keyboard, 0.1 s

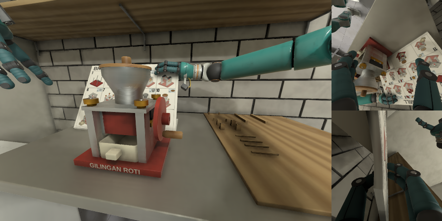R -32 -46 503, -98 -3 18, -14 -49 -86, 0, tips 0 -7 145, 12 6 146, -12 6 146. L -299 -8 260, 37 91 21, -51 1 86, 126, tips 0 75 146, 12 -74 146, -12 -74 147. Base. Head -20 14. Camera 185, 0 24 97, 100 0 0

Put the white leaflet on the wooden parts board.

R> r2 q1 j2
